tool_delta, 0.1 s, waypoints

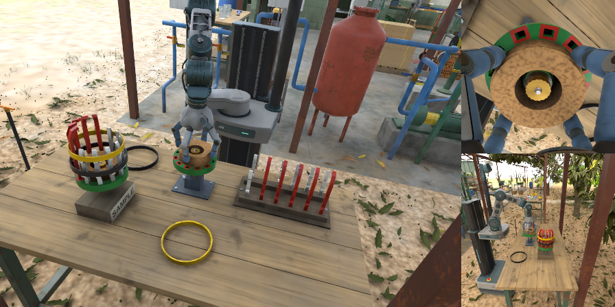R -64 537 809, 0 100 0, -93 0 36, 106, tips 0 -63 158, 63 0 158, 0 62 158, -62 0 158. Base. Camera 714, 6 56 83, 99 -10 0

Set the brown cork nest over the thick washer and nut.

R500500504500500501485t500506500i496498500m499490500r504498500 B500500500
